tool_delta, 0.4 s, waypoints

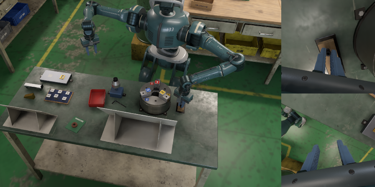R -317 1119 1344, -1 100 -1, -88 -1 -47, 42. L 267 1279 1025, 0 100 0, -76 0 65, 11. Base. Camera 1326, 1 75 66, 100 -1 0

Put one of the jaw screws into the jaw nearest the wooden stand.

R500500500 L500500473500500500489 B500500500
